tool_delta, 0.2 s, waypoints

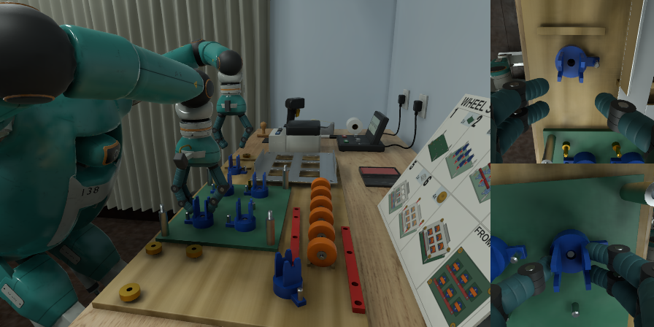R -101 267 604, -1 100 1, -97 -2 23, 23, tips 0 -21 145, 12 19 146, -12 19 146. L -46 220 952, -1 100 -1, 96 1 -26, 40, tips 0 29 145, 12 -28 146, -12 -28 147. Base. Camera 1083, -1 29 96, 100 4 0

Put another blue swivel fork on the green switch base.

R500500500500500500485t500520492i500483494m500484494 L513498513500500501499t500500500i500500500m500500500 B500500500
